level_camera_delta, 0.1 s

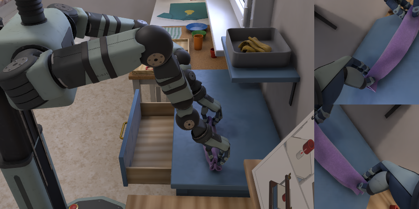R 157 716 730, 1 100 -1, 100 -1 -2, 9, tips 13 22 105, 17 43 106, 3 44 106, -11 39 102. L 163 718 922, 0 100 0, -97 0 22, 11, tips 13 -26 105, 17 -49 106, 3 -50 105, -11 -45 103. Base. Camera 1537, -3 56 83, 100 6 0

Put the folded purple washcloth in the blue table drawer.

R497482500500500500491t502519495i500489496m501495498r500499500 L497482503500500500489t501485495i499510497m500503499r500502499 B500500500
